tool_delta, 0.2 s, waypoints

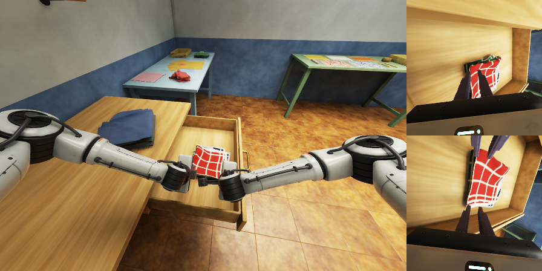R 96 547 337, 7 78 62, 14 -62 77, 22. L -55 546 364, 11 78 61, 13 -62 77, 22. Base. Head 0 42. Camera 1287, 0 67 74, 100 0 0

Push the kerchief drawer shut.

R501502483502499500500 L500501483502500501500 B500500500
